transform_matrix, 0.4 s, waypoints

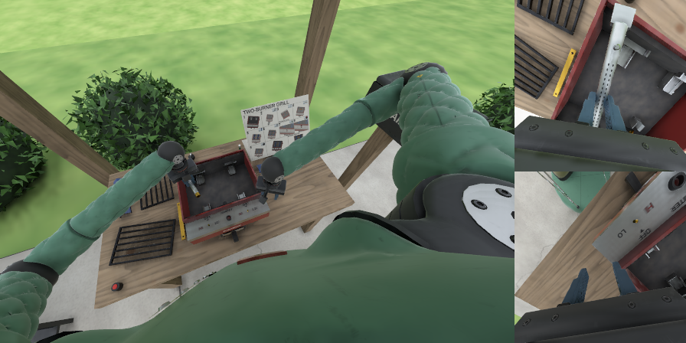R 420 -201 207, 2 -1 -100, 53 85 0, 45. L 614 113 211, 1 0 -100, 26 -97 0, 18. Base. Head -21 56. Camera 129 -28 892, 52 -21 -83, -36 -93 0
right matrix: -0.846 0.532 0.017 0.420 0.532 0.846 -0.007 -0.201 -0.018 0.004 -1.000 0.207; gripper: 0.045
left matrix: 0.966 0.260 0.013 0.614 0.260 -0.966 0.000 0.113 0.013 0.004 -1.000 0.211; gripper: 0.018
base: 0.000 0.000 0.000
head: -0.372 0.969

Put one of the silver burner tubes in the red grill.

right matrix: -0.846 0.532 0.018 0.420 0.532 0.846 -0.006 -0.201 -0.019 0.004 -1.000 0.207
left matrix: 1.000 -0.004 0.001 0.591 -0.004 -1.000 -0.003 0.086 0.001 0.003 -1.000 0.162; gripper: 0.000
head: -0.371 0.968
